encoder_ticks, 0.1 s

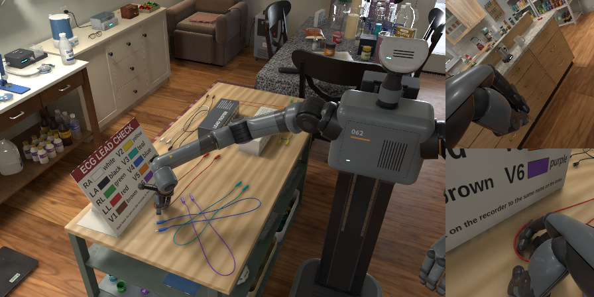R joints -14 61 20 58 -142 82 -58, 270 -747 2, 28 -6 -96, -88 -41 -23, 11, tips 17 27 108, 26 65 109, 6 44 75, -13 40 67. L joints 63 70 -38 114 76 -66 28, 617 140 426, 16 -11 -98, -84 51 -19, 0, tips 16 -40 123, 24 -51 124, 6 -50 124, -13 -52 121. Torso joints 705. Base. Camera 1269 -60 1129, -76 -31 -57, -37 93 0
1884,2737,2271,2708,435,2976,1387,11,17,27,108,26,65,109,6,44,75,-13,40,67,2760,2839,1619,3350,2908,1299,2361,0,16,-40,123,24,-51,124,6,-50,124,-13,-52,121,705,0,0,2048

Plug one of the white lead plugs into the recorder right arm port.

1960,2738,2234,2653,418,2975,1382,12,17,27,107,26,67,110,6,44,75,-13,40,67,2762,2836,1617,3348,2908,1298,2361,0,16,-43,122,24,-49,124,6,-50,123,-13,-52,121,705,0,0,2048
